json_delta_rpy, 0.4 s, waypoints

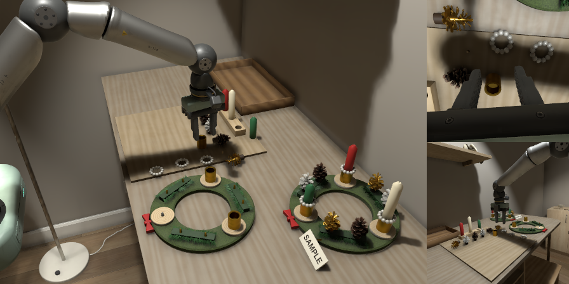R 648 90 977, 0 0 -100, -99 -16 0, 43. Camera 387 -767 1572, 26 78 -57, 94 -33 -1

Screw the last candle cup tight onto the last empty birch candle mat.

{"arm": {"position": {"x": 4.0, "y": 48.4, "z": -21.4}, "rotation": {"roll": 0.2, "pitch": 0.2, "yaw": 20.1}}}
